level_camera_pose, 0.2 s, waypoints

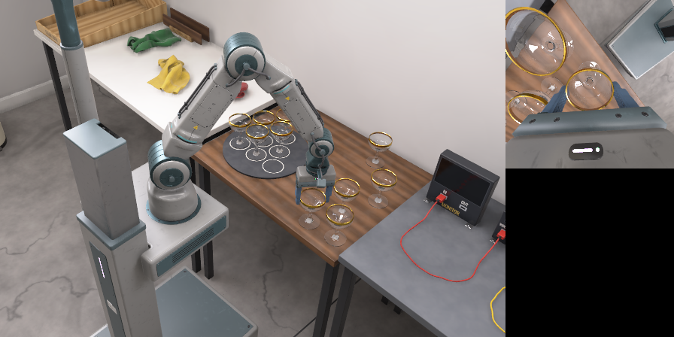R 216 1117 1164, 0 100 0, -99 0 -12, 83. Base. Camera 1220, 2 65 76, 100 -3 0
R554779541500600500401500488083 B500500500

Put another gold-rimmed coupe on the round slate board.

R554775541500600500401500488073
